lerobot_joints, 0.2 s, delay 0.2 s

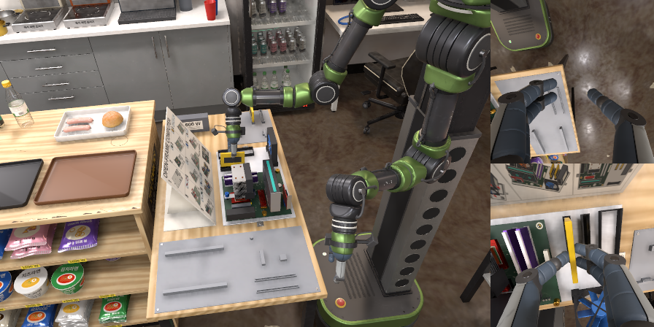R joints 8 15 76 35 -92 82, 569 -234 93, 7 -9 -99, -1 -100 9, 3, tips 0 -11 145, 12 10 147, -12 10 146. L joints 27 -15 125 -29 -82 -135, 343 415 193, 0 0 -100, 24 97 0, 46, tips 0 32 145, 12 -31 146, -12 -31 147. Torso joints 767. Base. Camera 614 963 1068, -6 -75 -65, -99 11 -4
{"right_j1.pos": 7.6, "right_j2.pos": 15.0, "right_j3.pos": 75.9, "right_j4.pos": 34.9, "right_j5.pos": -91.6, "right_j6.pos": 82.3, "right_grip.pos": 3, "right_thumb_x.pos": 0.0, "right_thumb_y.pos": -10.6, "right_thumb_z.pos": 144.8, "right_index_x.pos": 11.5, "right_index_y.pos": 9.7, "right_index_z.pos": 146.8, "right_middle_x.pos": -11.5, "right_middle_y.pos": 10.1, "right_middle_z.pos": 146.2, "left_j1.pos": 27.3, "left_j2.pos": -14.9, "left_j3.pos": 125.1, "left_j4.pos": -29.1, "left_j5.pos": -82.1, "left_j6.pos": -134.5, "left_grip.pos": 36, "left_thumb_x.pos": 0.0, "left_thumb_y.pos": 31.9, "left_thumb_z.pos": 145.4, "left_index_x.pos": 11.5, "left_index_y.pos": -31.0, "left_index_z.pos": 146.5, "left_middle_x.pos": -11.5, "left_middle_y.pos": -30.5, "left_middle_z.pos": 146.6, "t1.pos": 767.3, "forward.pos": 0.0, "left.pos": 0.0, "turn_left.pos": 0.0}

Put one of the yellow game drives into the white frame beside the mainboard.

{"right_j1.pos": 7.5, "right_j2.pos": 14.7, "right_j3.pos": 75.7, "right_j4.pos": 34.7, "right_j5.pos": -91.4, "right_j6.pos": 82.3, "right_grip.pos": 0, "right_thumb_x.pos": 0.0, "right_thumb_y.pos": 4.5, "right_thumb_z.pos": 137.7, "right_index_x.pos": 11.5, "right_index_y.pos": -5.0, "right_index_z.pos": 140.1, "right_middle_x.pos": -11.5, "right_middle_y.pos": -2.2, "right_middle_z.pos": 140.9, "left_j1.pos": 27.3, "left_j2.pos": -14.9, "left_j3.pos": 125.1, "left_j4.pos": -29.0, "left_j5.pos": -82.1, "left_j6.pos": -134.5, "left_grip.pos": 36, "left_thumb_x.pos": 0.0, "left_thumb_y.pos": 31.4, "left_thumb_z.pos": 145.5, "left_index_x.pos": 11.5, "left_index_y.pos": -30.5, "left_index_z.pos": 146.5, "left_middle_x.pos": -11.5, "left_middle_y.pos": -30.4, "left_middle_z.pos": 146.6, "t1.pos": 767.3, "forward.pos": 0.0, "left.pos": 0.1, "turn_left.pos": 0.0}
